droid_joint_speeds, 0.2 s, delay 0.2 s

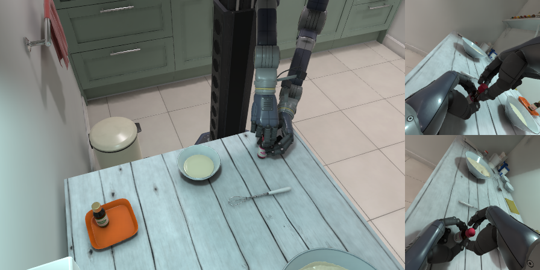R joints 80 -56 -53 105 -41 -34 -6, 386 -115 88, 0 0 -100, 94 -35 0, 31, tips 15 24 125, 24 70 126, 7 70 125, -10 40 66, -21 39 59. L joints -16 -6 -23 62 3 20 74, 386 -112 46, 20 -93 -30, -98 -21 -1, 22, tips 15 -29 124, 23 -66 125, 7 -67 124, -11 -43 56, -22 -41 51. Torso joints 680. Camera 946 -523 786, -65 23 -72, 33 94 0

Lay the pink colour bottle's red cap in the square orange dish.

[-0.01, 0.00, 0.00, 0.02, 0.00, -0.02, 0.00, 0.76, 0.001, 0.030, 0.000, 0.000, -0.035, 0.000, 0.000, -0.028, -0.001, 0.000, 0.000, 0.000, 0.000, 0.000, 0.000, 0.00, 0.00, 0.00, 0.00, 0.01, 0.00, -0.01, 0.92, 0.000, 0.000, 0.000, 0.000, 0.000, 0.000, 0.000, 0.000, 0.000, 0.000, 0.000, 0.000, 0.000, 0.000, 0.000, 0.000]
